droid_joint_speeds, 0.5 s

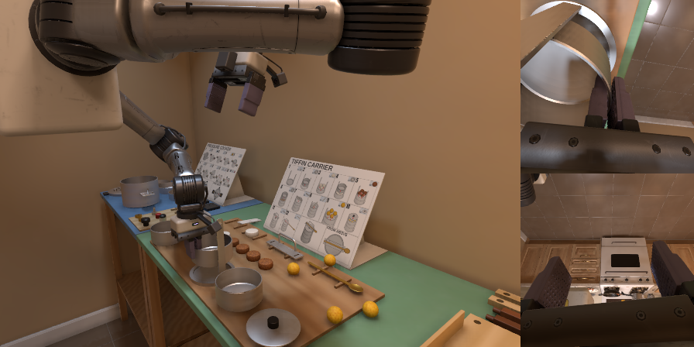R joints 79 52 -68 140 117 -104 81, 277 -196 1333, -36 0 -93, 18 -98 -7, 94. L joints 50 16 -109 110 43 -80 16, 252 -3 955, 0 0 -100, -100 -2 0, 6. Torso joints 674. Base. Camera -31 -741 1331, 55 81 -21, 82 -57 -3

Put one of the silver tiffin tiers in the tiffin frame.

[0.00, 0.00, 0.00, 0.00, 0.00, 0.00, 0.00, 0.00, -0.10, -0.03, -0.05, -0.22, -0.09, 0.15, -0.07, 1.00, 0.000, 0.000, 0.000, 0.000]
